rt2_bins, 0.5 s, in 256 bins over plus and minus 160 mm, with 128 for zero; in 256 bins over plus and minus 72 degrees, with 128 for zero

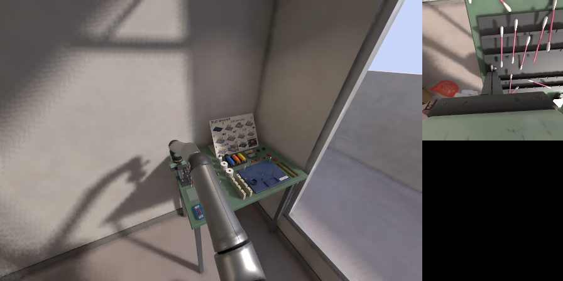R 705 20 20, -18 0 -98, 0 -100 0, 1. Base. Camera 14 113 718, 77 -35 -53, -41 -91 0

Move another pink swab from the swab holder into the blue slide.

0 102 123 149 128 125 128 254 128 128 128
